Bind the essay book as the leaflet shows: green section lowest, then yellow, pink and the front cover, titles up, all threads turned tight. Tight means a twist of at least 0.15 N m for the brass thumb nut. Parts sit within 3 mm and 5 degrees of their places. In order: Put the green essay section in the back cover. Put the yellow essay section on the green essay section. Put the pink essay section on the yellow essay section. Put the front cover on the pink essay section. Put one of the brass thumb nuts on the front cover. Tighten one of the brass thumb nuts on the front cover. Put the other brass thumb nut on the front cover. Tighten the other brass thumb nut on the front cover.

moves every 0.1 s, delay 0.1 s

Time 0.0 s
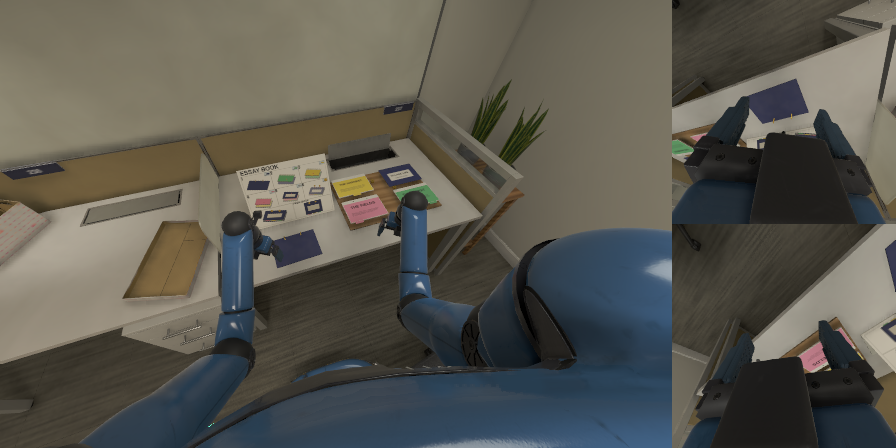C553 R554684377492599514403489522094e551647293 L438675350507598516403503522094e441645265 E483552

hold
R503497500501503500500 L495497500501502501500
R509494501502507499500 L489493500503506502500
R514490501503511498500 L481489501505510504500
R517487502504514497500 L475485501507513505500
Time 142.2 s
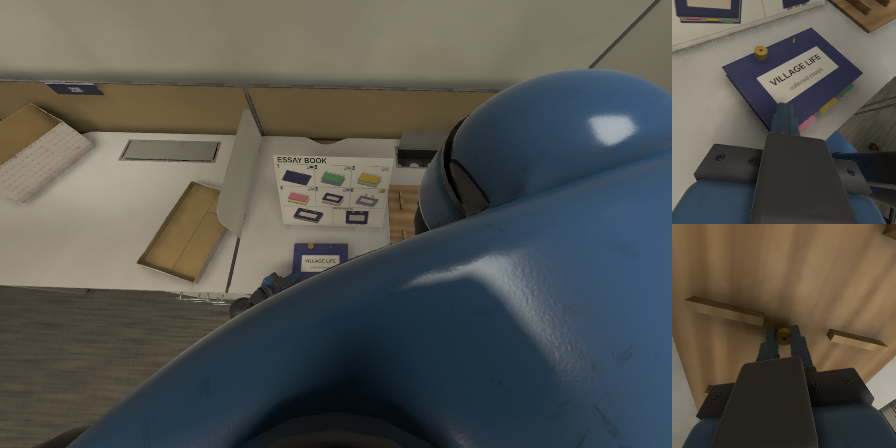C567 R643713353500600500541500409020e581631309 L464711292559557558570501429000e459645191 E466566

R463487496497486503500
R453495493496483503500
R451498491496482503500
R451498488496482503500
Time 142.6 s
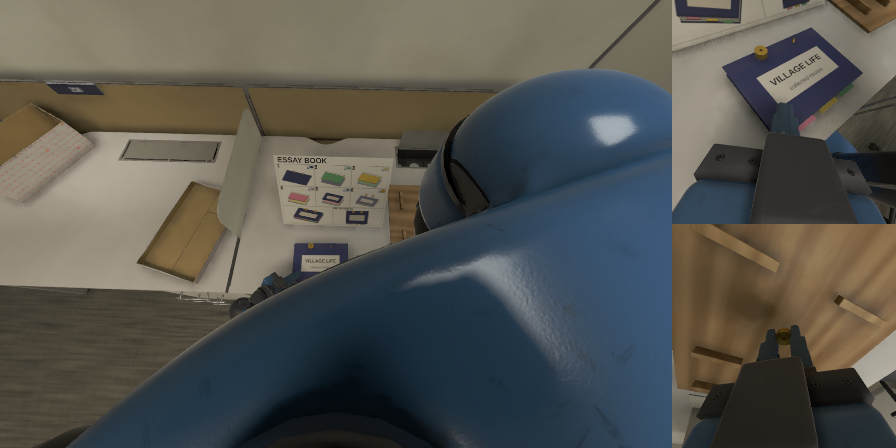C566 R627708351497600496559498419020e570639304 L464711292559556558570501429000e459645191 E466566

R451497487496481504500
R452496488496481504500
R453495489496482503500
R456496491496481502500
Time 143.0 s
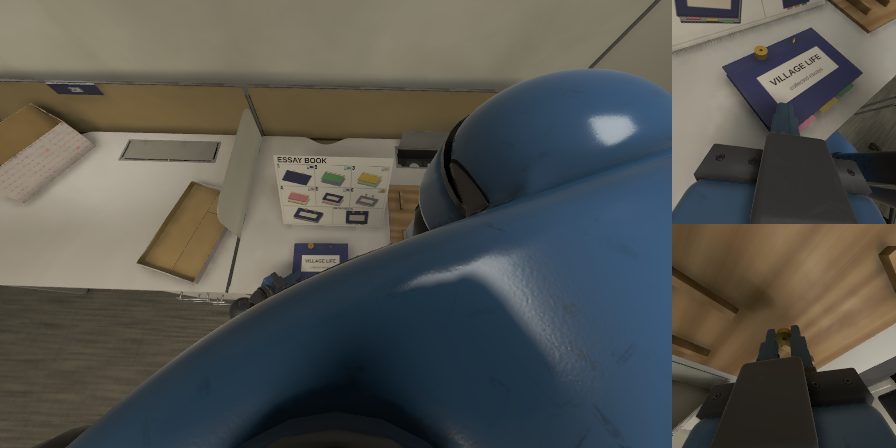C566 R606706346495599489579497439020e555646295 L464711292559557558570501429000e459645191 E466566

R458496492496481502500
R460497493496482502500
R462497494497482501500
R464497495497482500500
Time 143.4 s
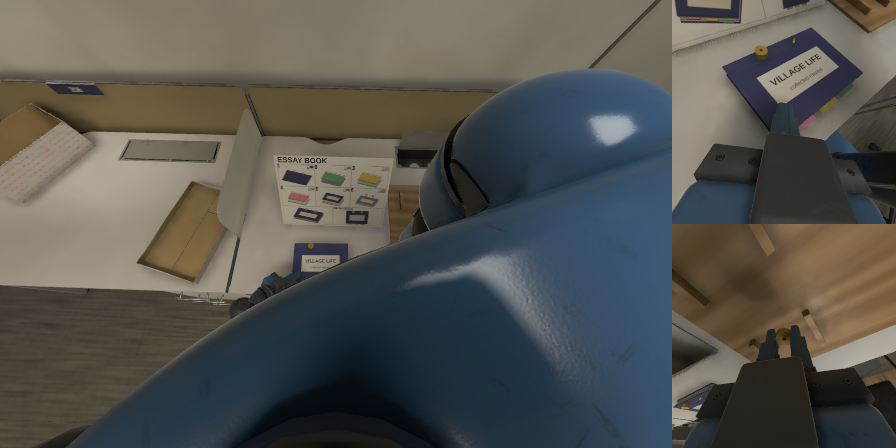C567 R588705342497598482593496464020e545648288 L464711292559556558570501429000e459645191 E466566

R465498496497481500500
R467499496497481500500
R469499496497482500500
R470499497497482500500
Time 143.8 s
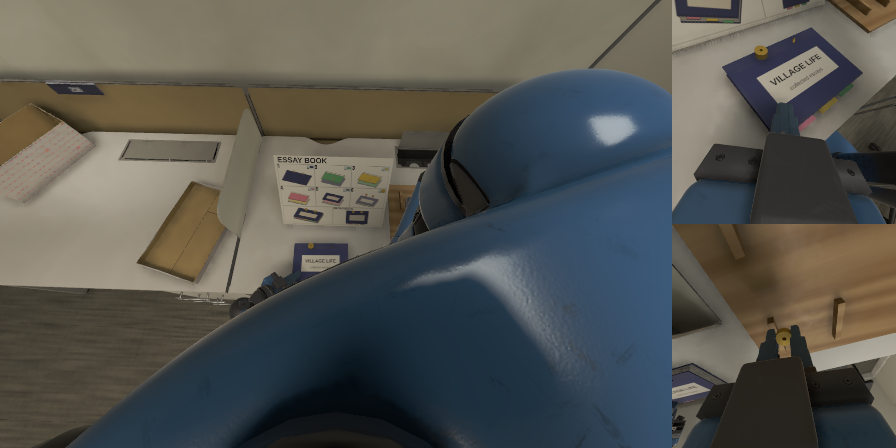C566 R573704340504598478600494493020e539649280 L464711292559556558570501429000e459645191 E466566

R472500497497482499500
R473500496497482499500
R474500496497482499500
R475500495498482499500
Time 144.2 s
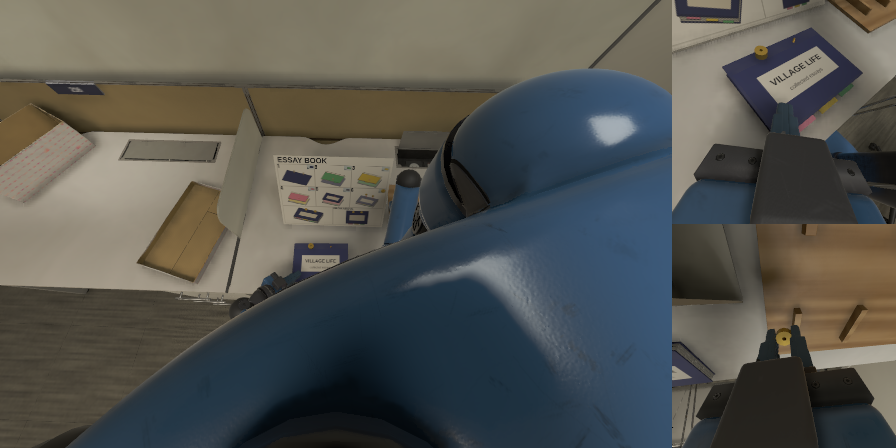C567 R561703338512596476597493521020e536649275 L464711292559556558570501429000e459645191 E466566

R476500495498482499500
R477500494498482498500
R477500493498481498500
R478499492498481499500
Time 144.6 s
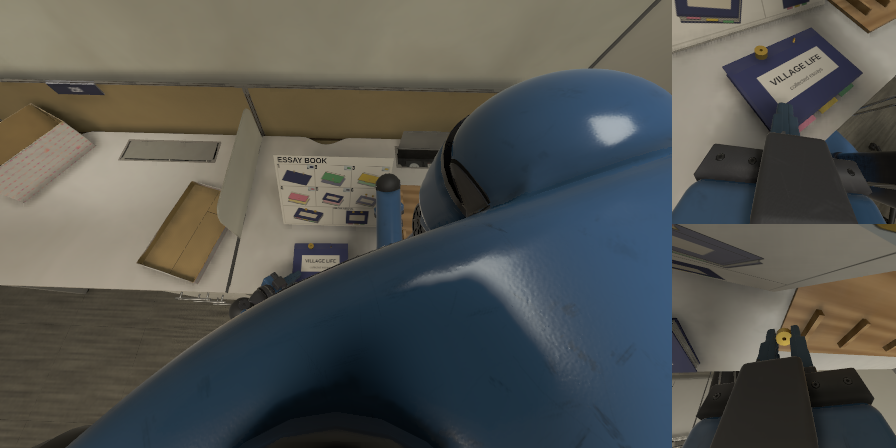C566 R550703335522595478587491548020e537649269 L464711292559556558570501429000e459645191 E466566

R478499493498482500500
R478499493499482500500
R477499493499482500500
R476500493499482501500
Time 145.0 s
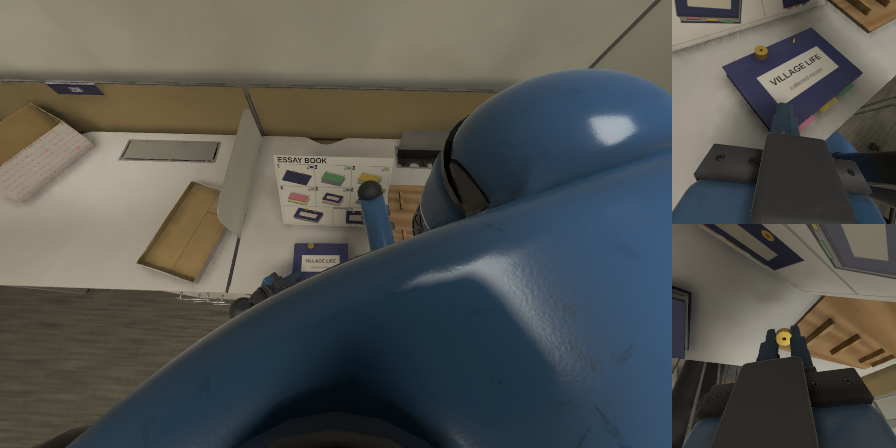C566 R540703332529594484570491571020e539648264 L464711292559556558570501429000e459645191 E466566

R474500494500482502500
R472500494501481504500
R469500494500482505500
R465501494501483507500
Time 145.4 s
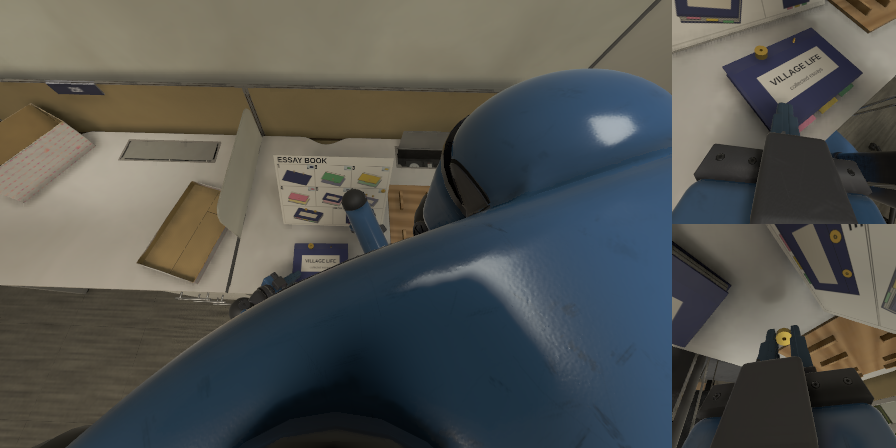C567 R529703328529595492547492588020e544648261 L464711292559556558570501429000e459645191 E466566

R461501495501484509500
R458501493500485511500
R455500492500486513500
R455499489500487513500
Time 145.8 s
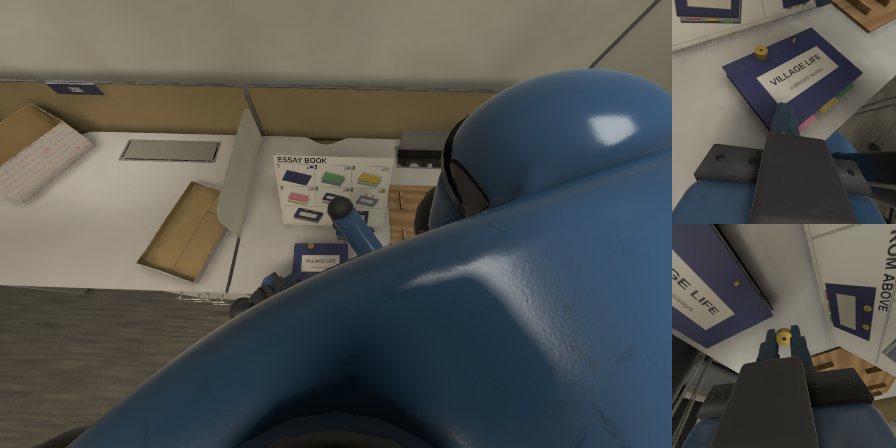C566 R511703325517598499525496597020e548647261 L464711292559556558570501429000e459645191 E466566

R459500487499488512500
R469504489499491509500
R481507493499495506500
R490506497499498504500
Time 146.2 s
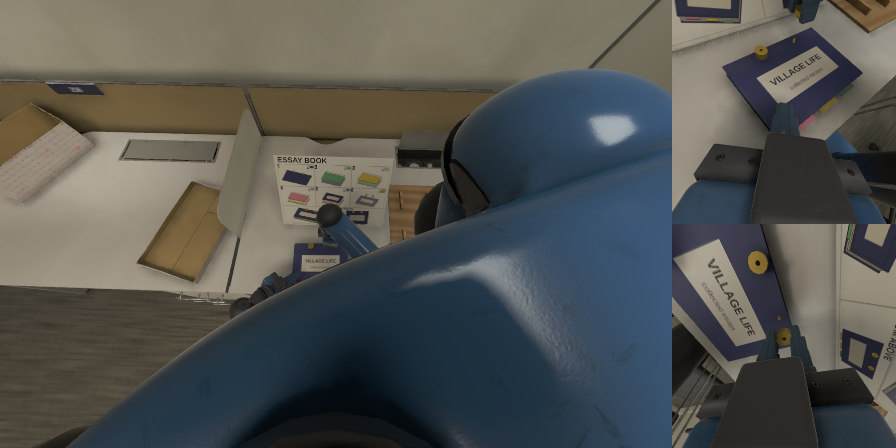C566 R496704320503600500509499600020e550647264 L464711292559556558570501429000e459645191 E466566

R496503499
hold
hold
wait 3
R500506500
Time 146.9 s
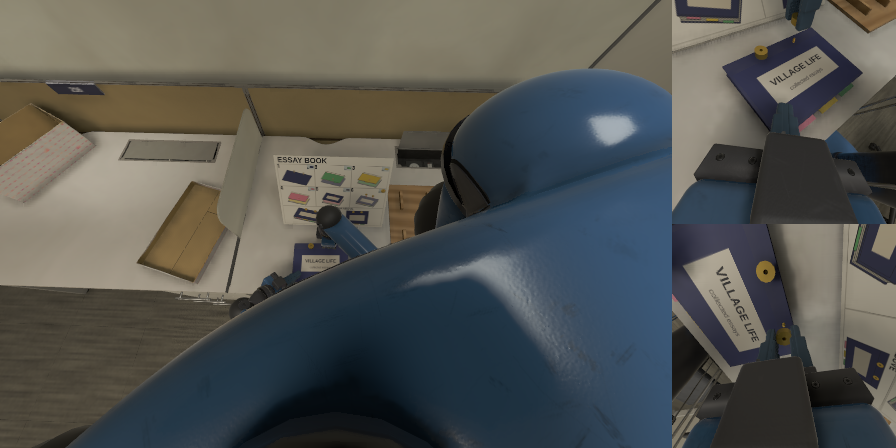C566 R494706320500600500508500600020e551647264 L464711292559556558570501429000e459645191 E466566

R501511500500499500500
R501512500
R501509500
R501506500
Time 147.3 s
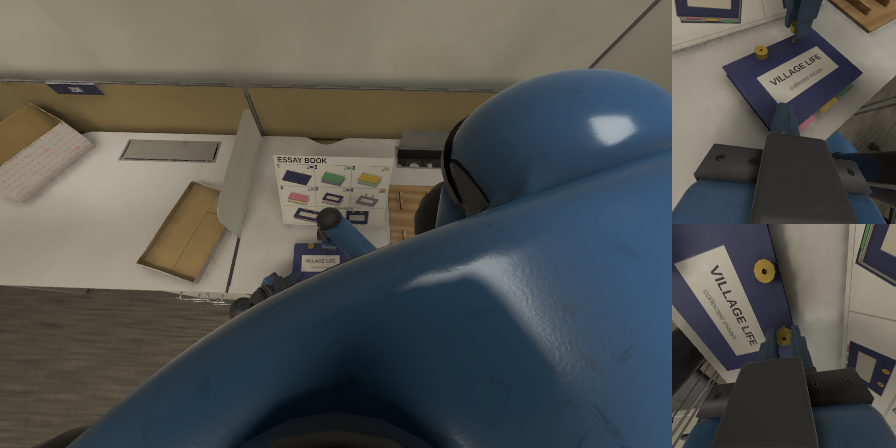C566 R494709319500600500507500600020e551647263 L464711292559556558570501429000e459645191 E466566

R500503500
R500502500
R500503500
R500503500
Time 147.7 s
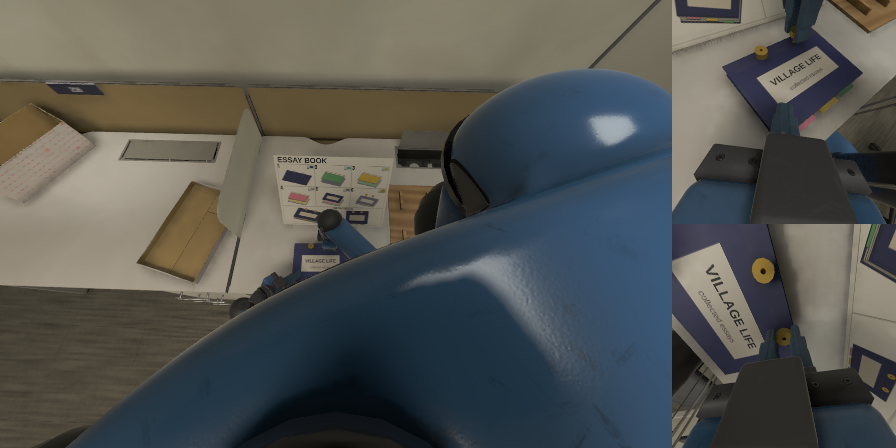C566 R494711319500600500507500600020e551647263 L464711292559556558570501429000e459645191 E466566

R500502500
R500502500
R500502500
hold
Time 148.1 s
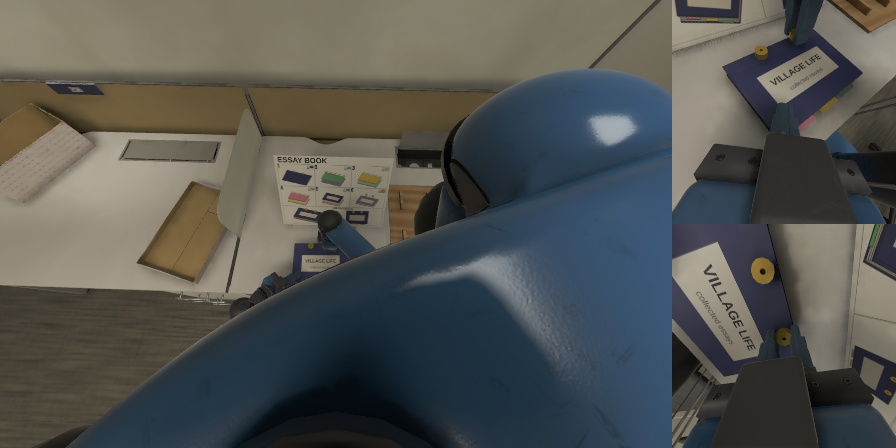C566 R495712319500600500507500600020e551647263 L464711292559556558570501429000e459645191 E466566

hold
R500501501500523500500
R500501501500545500500
R500501501501552500500
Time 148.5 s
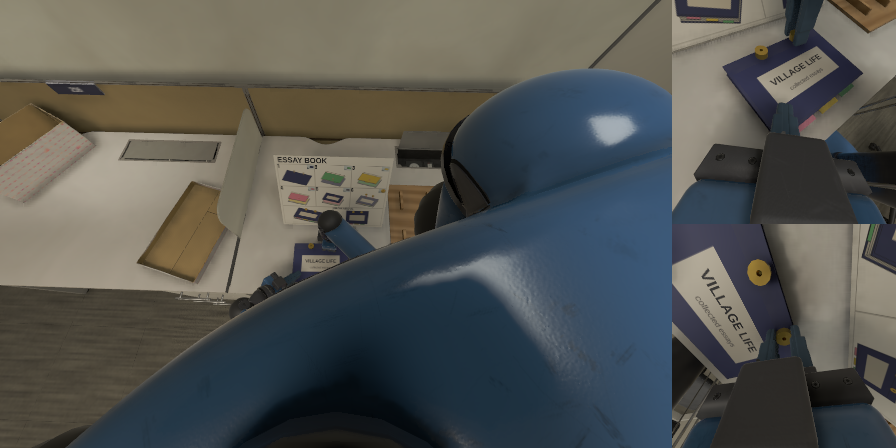C566 R495713319500600500521500598020e551647263 L464711292559556558570501429000e459645191 E466566

R500501501501553500500
R500501501500553500500
R500501501500553500500
R500501501500553500500
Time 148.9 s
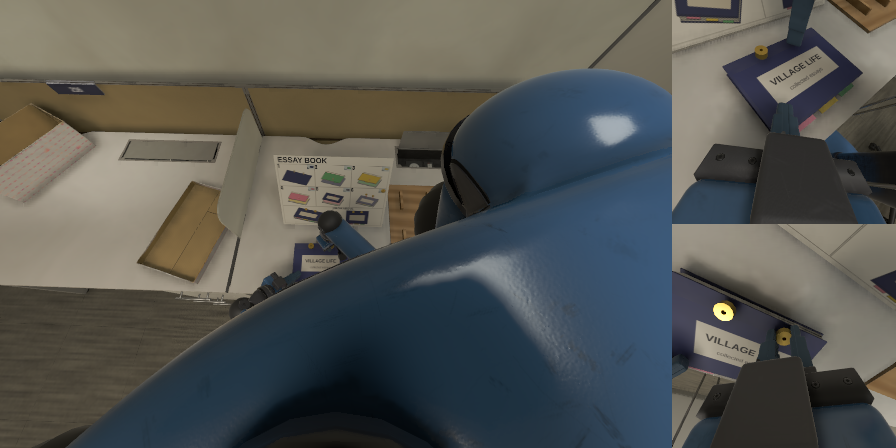C566 R494713319500600500579500561020e551647263 L464711292559556558570501429000e459645191 E466566

R500500501500553500500
R501501501500553500500
R501501502500553500500
R501501501500554500500
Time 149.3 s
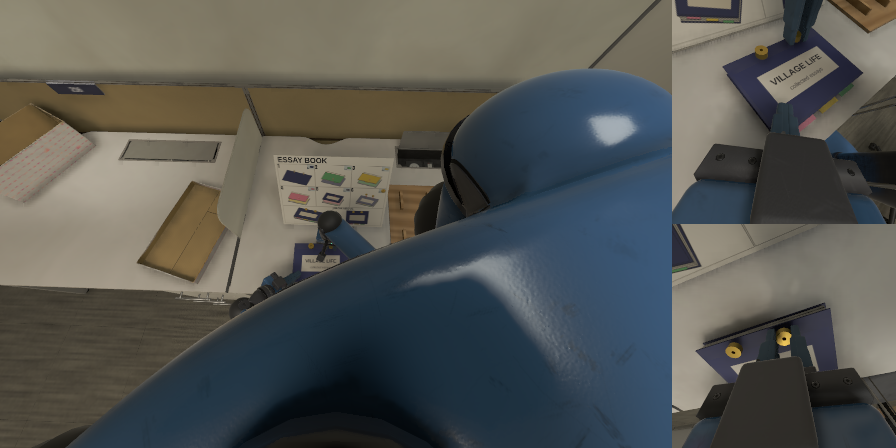C566 R494713319500600500597500475020e551647263 L464711292559556558570501429000e459645191 E466566

R501500501500554500500
R501501501500553500500
R502501501500553500500
R502501501500553500500
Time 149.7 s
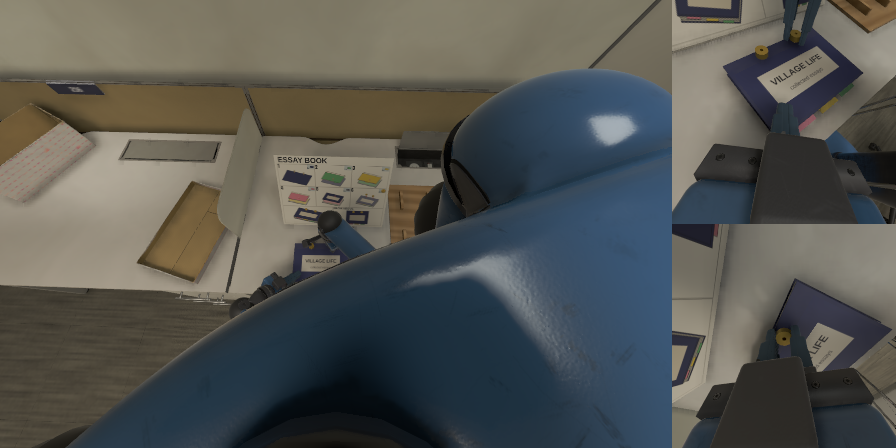C566 R494713319500600500549500413020e551647263 L464711292559556558570501429000e459645191 E466566

R502500501500553499500
R502501500500553499500
R502501500500550500510
R502501500500531500500
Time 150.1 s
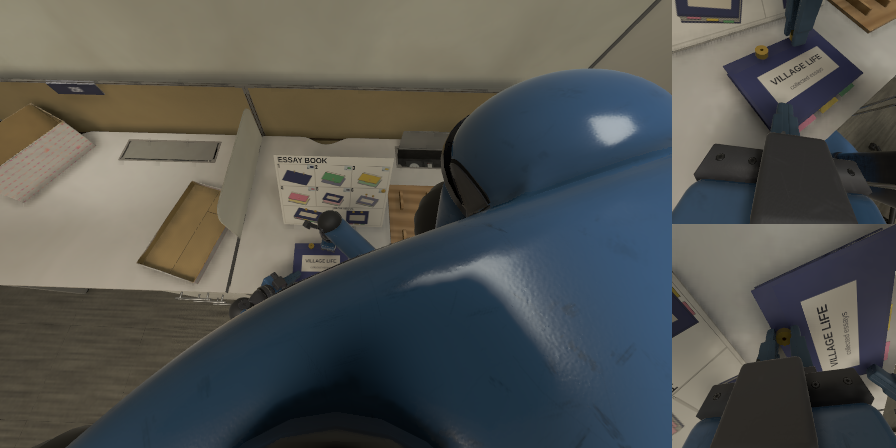C566 R494713319500600500471500404020e551647263 L464711292559556558570501429000e459645191 E466566

R502501500500511499500
hold
hold
R500500500500500500500
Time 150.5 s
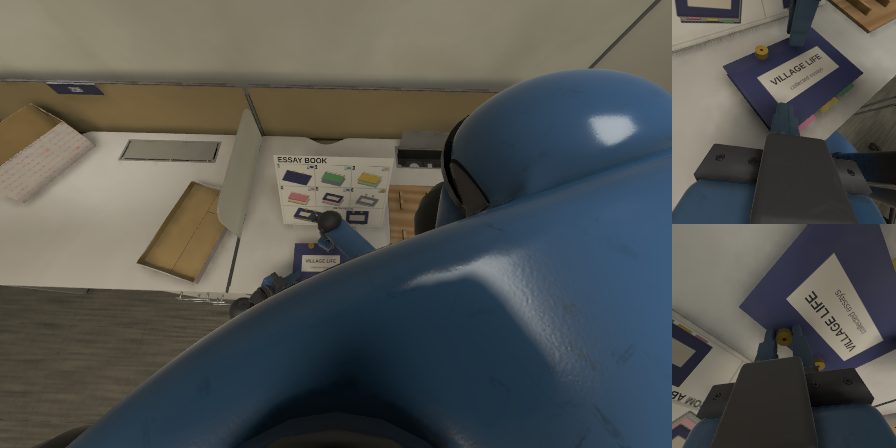C566 R495713319500600500446500416031e551647263 L464711292559556558570501429000e459645191 E466566

hold
hold
hold
hold
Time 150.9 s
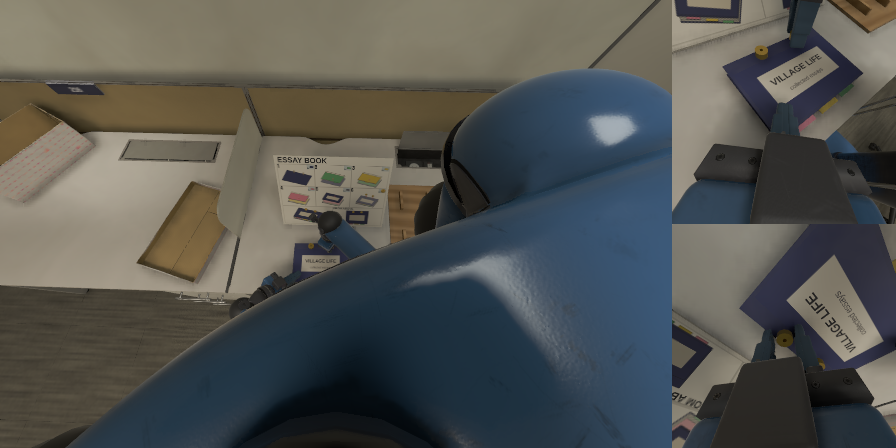C566 R495713319500600500445500416030e551647263 L464711292559556558570501429000e459645191 E466566

R500500501499478500500
R500500500499456500500
R500500500500450500500
R500500500500449500500
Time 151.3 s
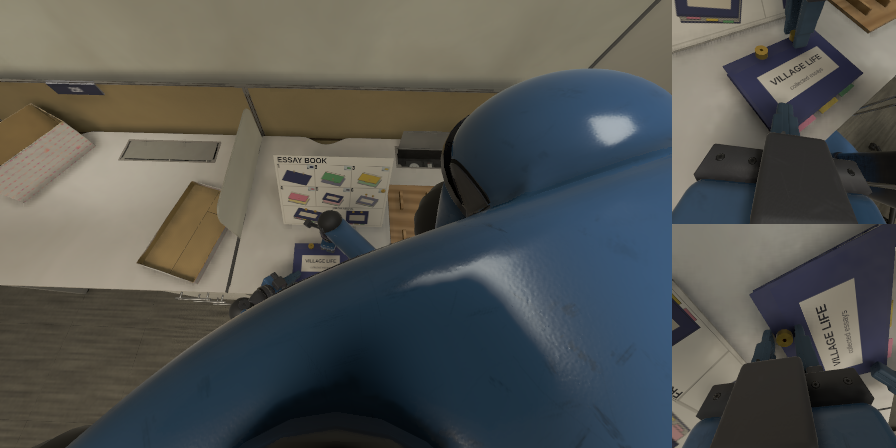C567 R494713319500600500485500401030e551647263 L464711292559556558570501429000e459645191 E466566

R499500500500449500500
R499500501500449500500
R500500501500449500500
R500500500500449500500
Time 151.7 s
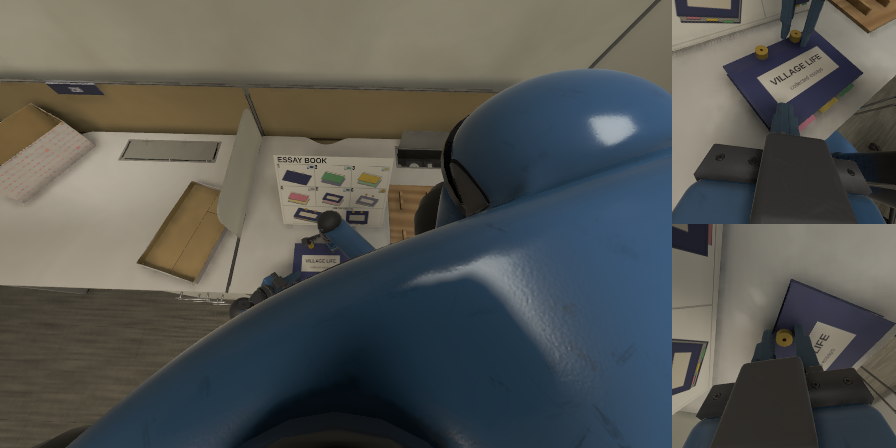C566 R494713319500600500559500420030e551647263 L464711292559556558570501429000e459645191 E466566

R500500500500449500500
R500500500500448500500
R500500500500448499500
R500499501500449499500
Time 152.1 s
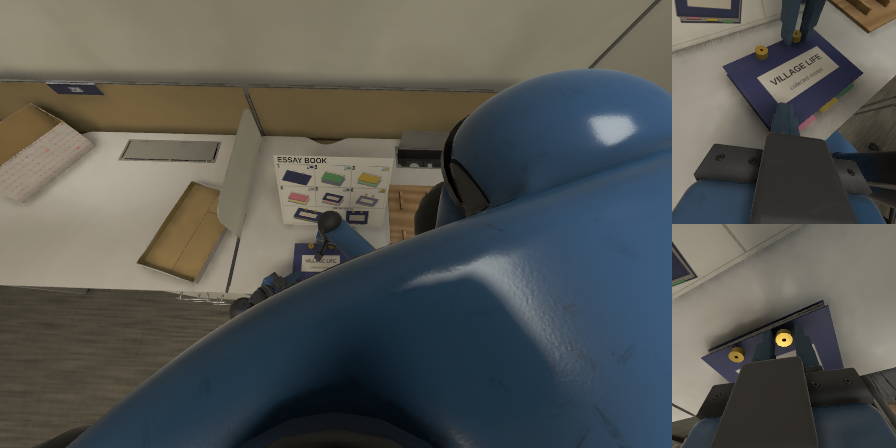C566 R494713319500600500599500486030e551647263 L464711292559556558570501429000e459645191 E466566

R499499501500449500500
R499500501500449500500
R500500500500449500500
R500500500500449500500
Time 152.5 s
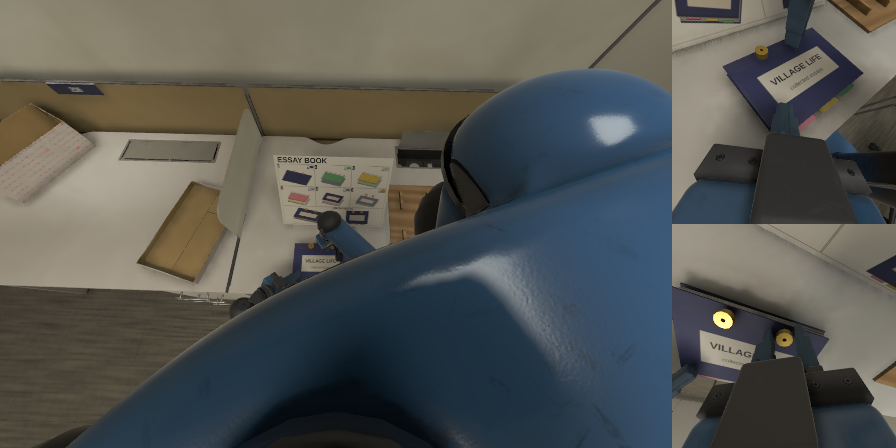C566 R494713319500600501580499560030e551647263 L464711292559556558570501429000e459645191 E466566

R500500500500449500500
R500500500500449500500
R499500500500448500500
R499500500500449499500
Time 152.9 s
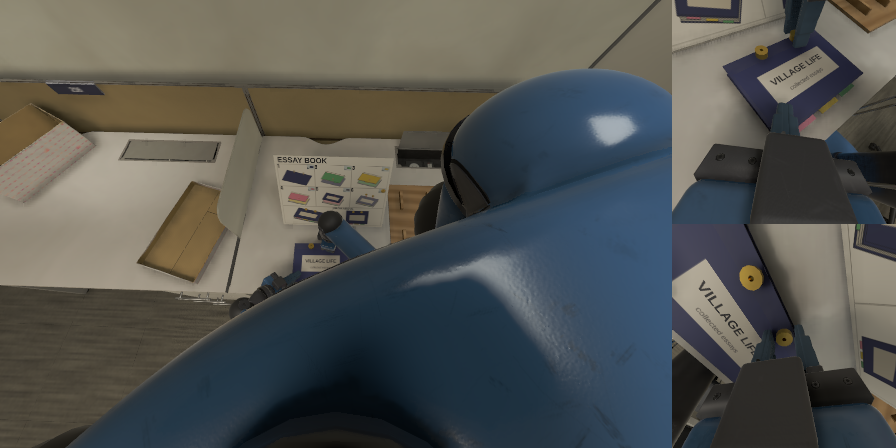C566 R494713319499600501514500599030e551647263 L464711292559556558570501429000e459645191 E466566

R500500501500449499500
R500500501500449500500
R500500500500449500500
R500500500500449500500
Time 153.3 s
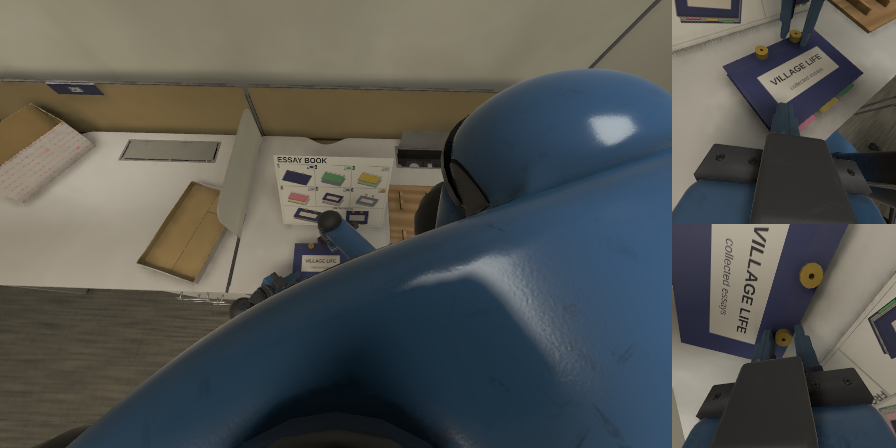C566 R494713319500600500440500580030e551647263 L464711292559556558570501429000e459645191 E466566

R499500500500448500500
R499500500500448500500
R500500500500449500500
R500500501500449500500
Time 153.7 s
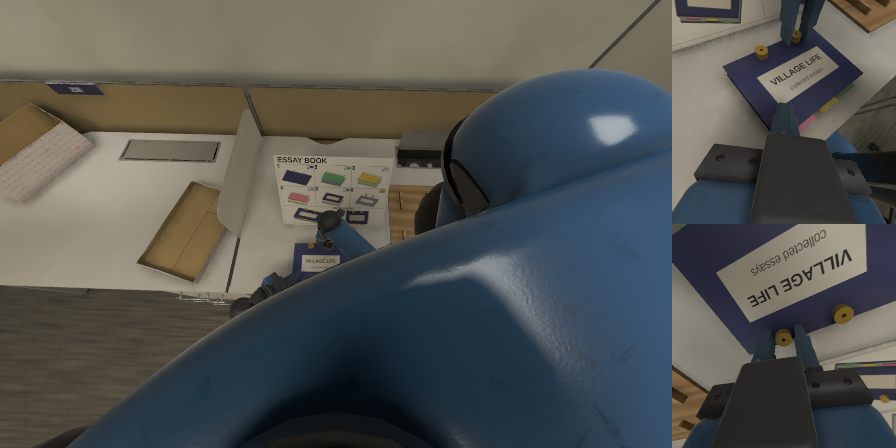C566 R494713319500600500401500513030e551647263 L464711292559556558570501429000e459645191 E466566

R500500500500449500500
R500500500500452500470
R500500500500470500500
R499500501500490500500
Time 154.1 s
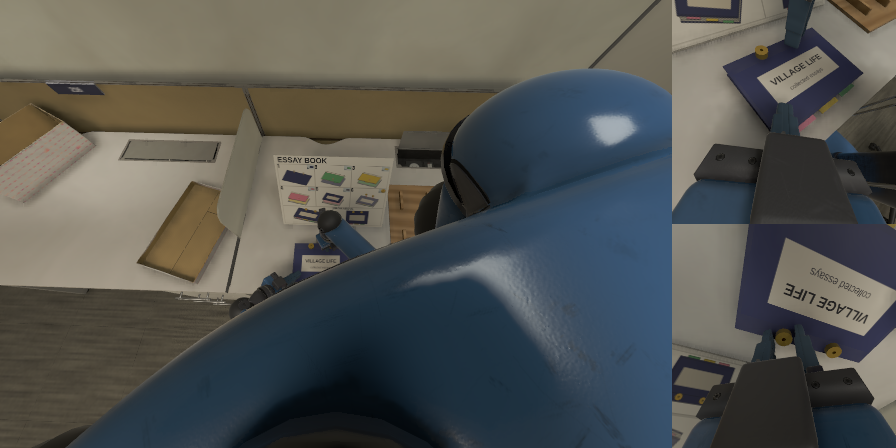C566 R494713319500600500417500445030e551647263 L464711292559556558570501429000e459645191 E466566

hold
R500500500
hold
hold
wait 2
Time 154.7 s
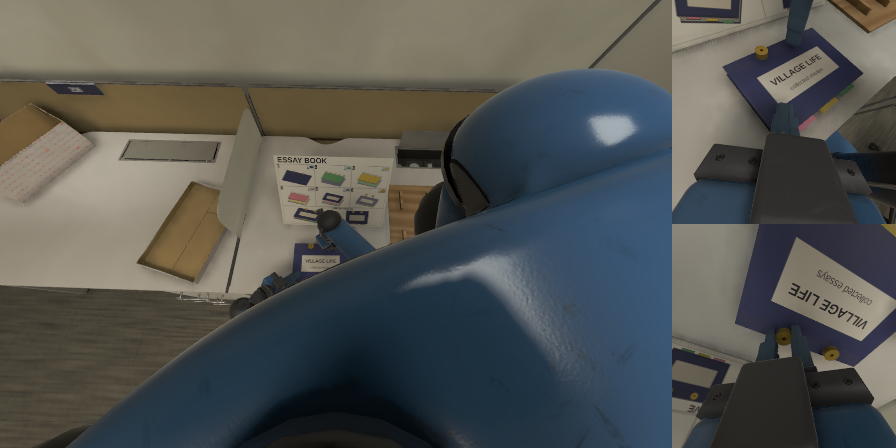C567 R494713319500600500419500442022e551647263 L464711292559556558570501429000e459645191 E466566

R500500500500522500500
R500500500500544500500
R499500500500550500500
R499500500500551500500
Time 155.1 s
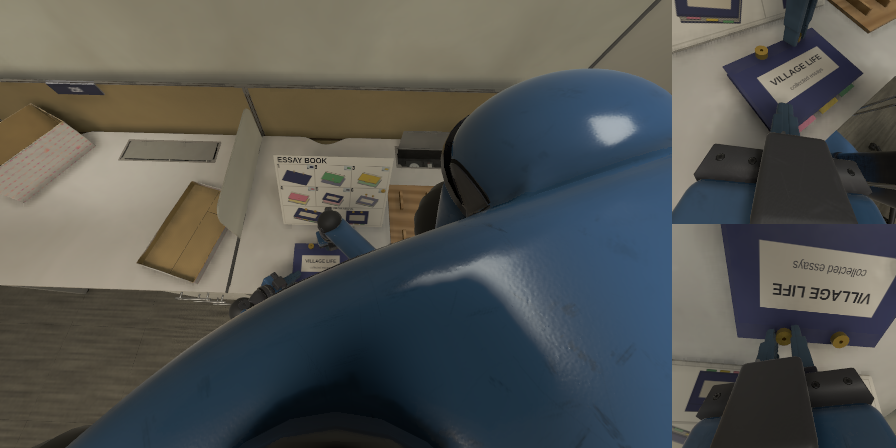C567 R494713319500600500404500471022e551647263 L464711292559556558570501429000e459645191 E466566

R499500500500551501500
R499500500500551500500
R499500500500551500500
R499500500500552501500
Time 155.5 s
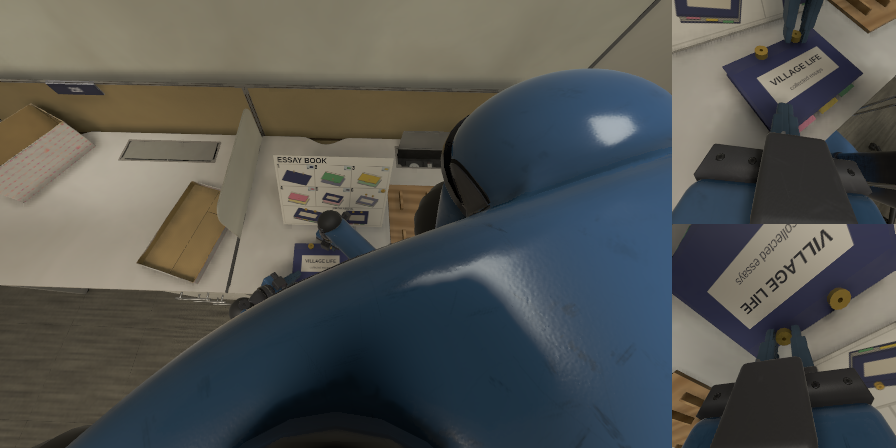C566 R494713319500600500417500555022e550647263 L464711292559557558570501429000e459645191 E466566

R498500500500552501500
R498500500500551500500
R498500500500551500500
R498500501500551500500
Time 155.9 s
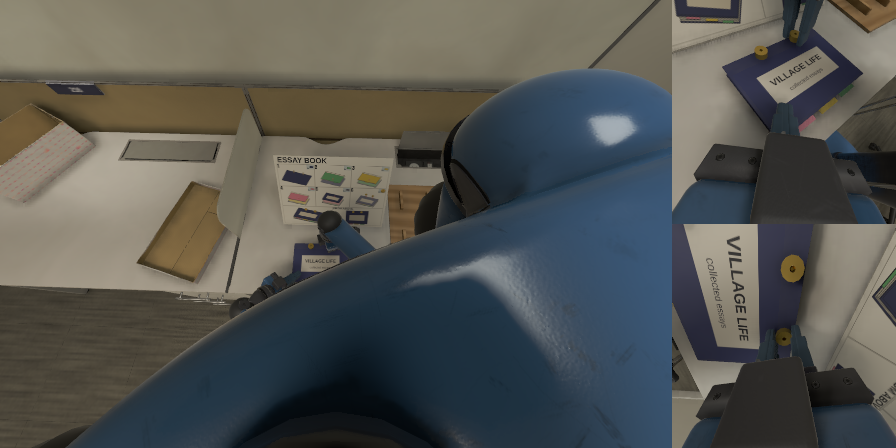C566 R494713319500600500481500598022e551647263 L464711292559557558570501429000e459645191 E466566

R498500501500551501500
R498500501500551501500
R499500501500551500500
R499500501500551500500
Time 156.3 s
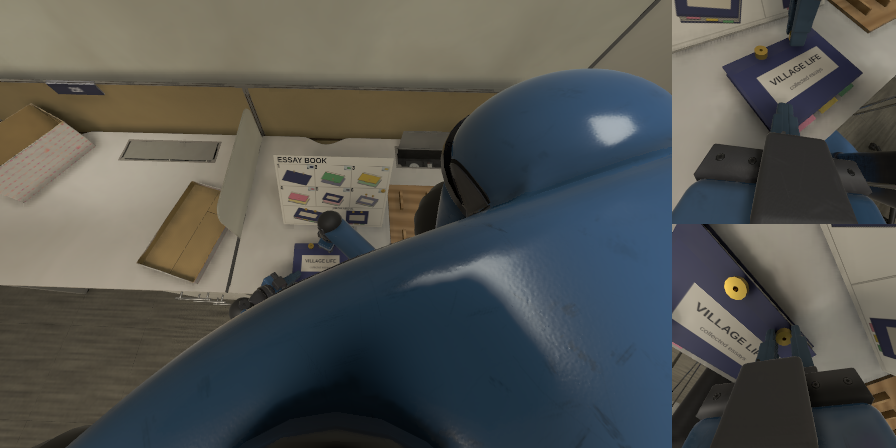C566 R494713319500600500556500583022e551647263 L464711292559556558570501429000e459645191 E466566

R499500501500552500500
R499500501500552500500
R499500502501551500500
R499500502500551500500
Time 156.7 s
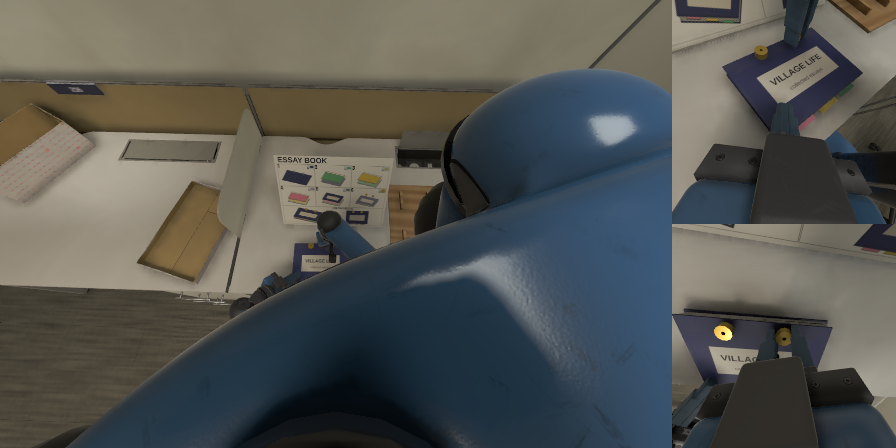C566 R494713319500600500598500519022e551647264 L464711292559556558570501429000e459645191 E466566

R500500502500551500500
R500500501501552500500
R500500501501552500500
R500500501500551500500
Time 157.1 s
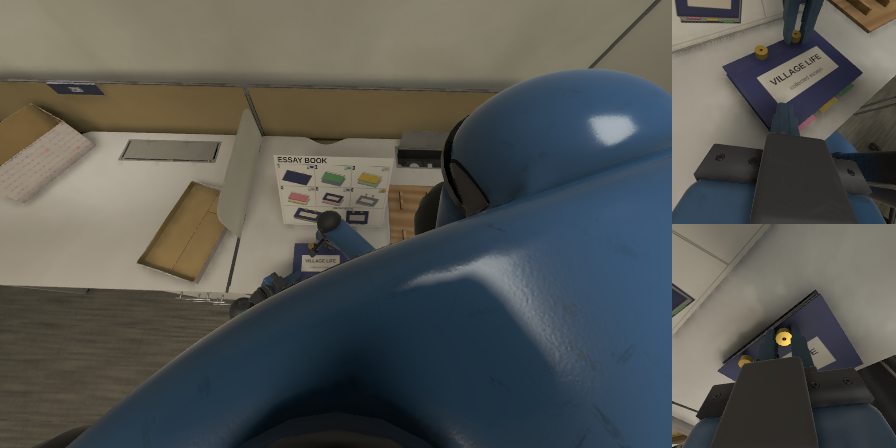C566 R494713319500600500583500444022e551647264 L464711292559556558570501429000e459645191 E466566

R500500501500551500500
R500500501500552500500
R501500501500551500500
R501500501500551500500
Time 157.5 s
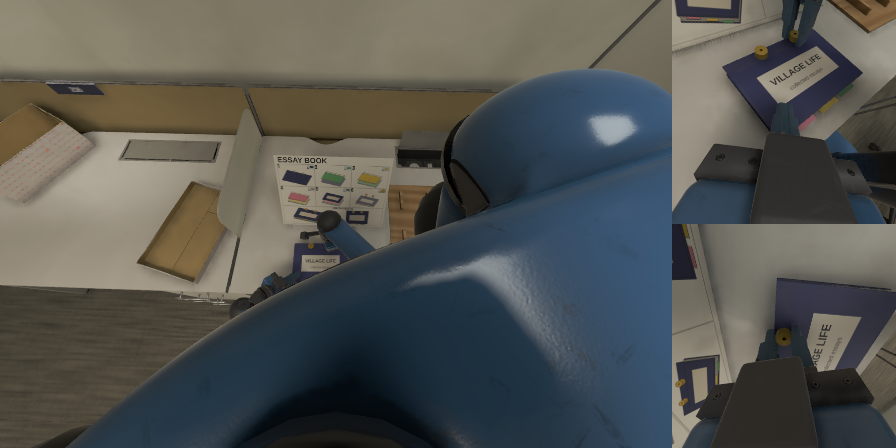C566 R494713319500600500518500402022e551647264 L464711292559556558570501429000e459645191 E466566

R501500500500551500500
R501500500500548500510
R501500500500530500508
R500499500500510500500
